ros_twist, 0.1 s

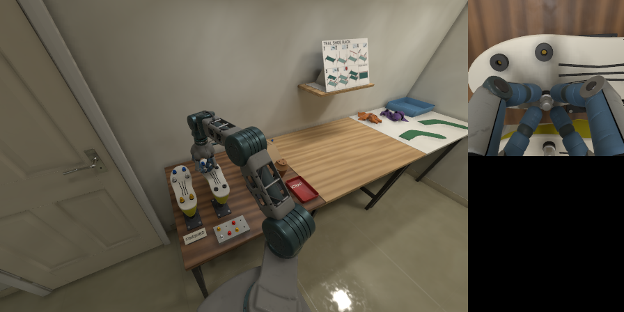R 650 25 200, 0 0 -100, -70 72 0, 22, tips 0 -21 157, 21 0 157, 0 20 157, -20 0 157. Base. Camera 19 130 794, 71 -30 -64, -39 -92 0

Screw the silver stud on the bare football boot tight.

twist: {linear: {x: 0.000, y: 0.000, z: 0.000}, angular: {x: 0.00, y: -0.01, z: 2.09}}
gripper: {position: 0.020}
thumb: {thumb_x: 0.000, thumb_y: 0.000, thumb_z: 0.000}
index: {index_x: -0.009, index_y: 0.000, index_z: -0.002}
middle: {middle_x: 0.000, middle_y: 0.000, middle_z: 0.000}
ring: {ring_x: 0.009, ring_y: 0.000, ring_z: -0.002}
cmd_vel: {linear: {x: 0.000, y: 0.000}, angular: {z: 0.00}}
